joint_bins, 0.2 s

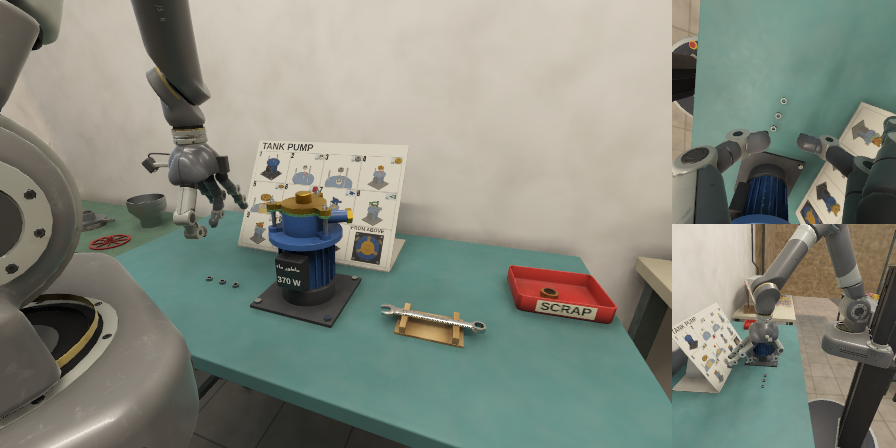R joints -22 23 32 119 -32 49 15, 362 347 122, 2 0 -100, 79 61 2, 32, tips 0 -29 158, 30 124 157, 0 26 161, -30 125 157. Torso joints 732. Camera 104 -285 371, 66 66 -36, 70 -71 -2

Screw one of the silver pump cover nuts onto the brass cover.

109 145 111 129 124 105 183 53 128 128 128 128 128 128 128 128 128 128 128 128 128
